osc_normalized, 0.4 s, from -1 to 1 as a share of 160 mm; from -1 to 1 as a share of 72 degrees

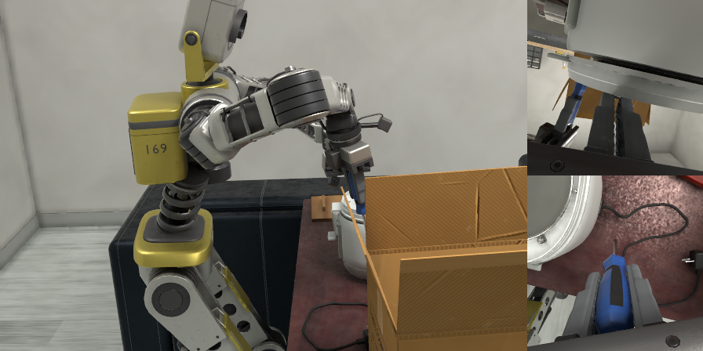R 342 -166 250, 19 7 -98, 33 -94 0, 24. L 373 50 192, 14 -95 -27, 99 15 0, 4. Base. Camera 128 -1618 817, 1 94 -33, 100 -4 -7

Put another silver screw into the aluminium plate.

[0.000, 0.000, 0.000, 0.000, 0.000, 0.000, 1.00, 0.006, 0.002, -0.009, 0.000, 0.000, 0.000, 1.00, 0.000, 0.000, 0.000]
